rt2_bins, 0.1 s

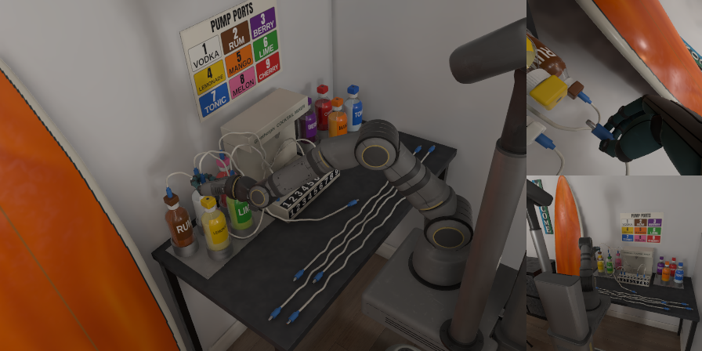R 665 215 309, 91 -40 -12, 41 91 6, 8, tips 12 29 104, 20 50 106, 5 49 104. Base. Camera -172 796 1072, 56 -55 -62, -75 -65 -11

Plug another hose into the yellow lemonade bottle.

0 128 129 123 128 128 128 255 128 128 128 128 128 128 128 128 128 128 128 128
